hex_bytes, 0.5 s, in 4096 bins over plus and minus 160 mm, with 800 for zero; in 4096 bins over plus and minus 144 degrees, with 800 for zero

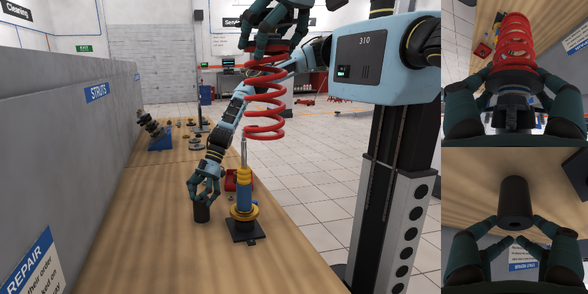R -89 418 731, -38 79 -48, 78 0 -63, 49, tips 19 -32 131, 19 34 131, -19 10 126, -19 -9 126. L 86 -27 501, -35 85 40, -75 1 -66, 66, tips 20 38 130, 19 -44 131, -19 -43 131, -19 43 131. Base. Camera 1264, -1 31 95, 100 3 0

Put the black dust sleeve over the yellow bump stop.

5238CE3FF7EC7FF7F1B008008337F78007C37E78007BE7EC8008457EC8008008008008008008B4800800800800800800800800800800800800800800800
